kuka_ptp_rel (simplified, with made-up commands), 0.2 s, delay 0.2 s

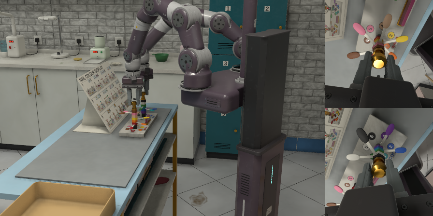R joints -27 47 17 71 -1 44 48, 502 32 157, 1 -1 -100, -35 -94 1, 27. L joints -2 16 44 93 0 28 -52, 417 180 159, 0 -1 -100, -80 -60 0, 27. Torso joints 821. Base. Camera -841 1406 698, 63 -71 -31, -75 -66 -1

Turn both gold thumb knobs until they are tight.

R: PTP_REL {A1 0.09, A2 0.05, A3 0.11, A4 -0.28, A5 0.20, A6 0.12, A7 22.34}
R: GRIP(20.7)
L: PTP_REL {A1 0.00, A2 0.13, A3 -0.11, A4 -0.05, A5 -0.05, A6 0.06, A7 -23.03}
L: GRIP(20.7)
